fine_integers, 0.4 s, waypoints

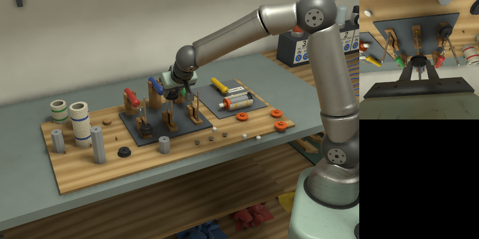R 595 -106 177, 43 -43 -79, 71 71 0, 36. Base. Camera 144 995 825, 30 -79 -54, -94 -35 -1
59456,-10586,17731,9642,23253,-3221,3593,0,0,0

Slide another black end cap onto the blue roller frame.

59390,-10723,10752,9690,23380,-3211,2680,-1,-2,-2
